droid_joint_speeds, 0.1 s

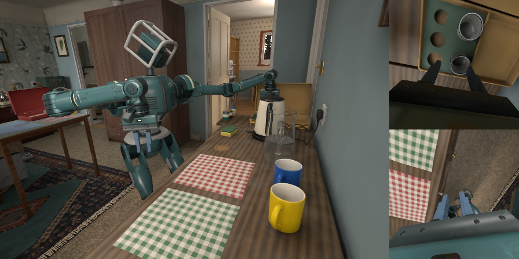R joints 103 57 -90 100 -82 99 -102, 462 -290 131, 1 0 -100, -57 -82 -1, 25. L joints 62 73 -38 70 65 -113 103, 413 611 109, -5 12 -99, 91 42 0, 62. Torso joints 321. Base. Camera 1073 -568 413, -73 61 -32, 65 76 -4

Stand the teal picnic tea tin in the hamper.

[-0.01, 0.00, 0.00, -0.01, 0.00, 0.00, -0.01, 0.77, -0.84, 1.06, 0.07, 1.07, 1.08, 0.56, 0.55, 0.44, 0.000, 0.000, 0.000, 0.00]
